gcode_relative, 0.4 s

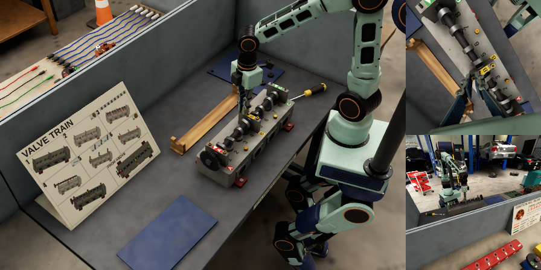R 392 47 169, -2 0 -100, -81 59 1, 9. Base. Camera 159 1109 1140, 24 -65 -72, -94 -34 0

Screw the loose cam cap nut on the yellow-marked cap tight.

G91 G1 X0.3 Y0.0 Z0.4 A-0.4 B0.0 C-48.4 S0.4
